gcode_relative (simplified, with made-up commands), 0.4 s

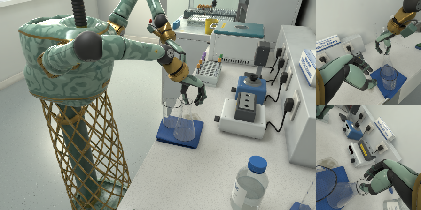R 491 -52 163, 0 0 -100, 89 45 0, 17, tips 13 24 104, 18 54 105, 4 54 105. L 383 74 209, -5 -49 -87, -99 11 -1, 22, tips 13 -22 104, 18 -56 105, 3 -57 105. Camera 612 -717 582, -29 79 -55, 94 34 0

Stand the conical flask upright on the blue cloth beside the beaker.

T1 G91 G1 X-26.2 Y-25.0 Z51.4 A0.0 B0.0 C0.0 S18.0
T2 G91 G1 X0.3 Y0.5 Z-0.1 A0.0 B0.0 C0.0 S21.6
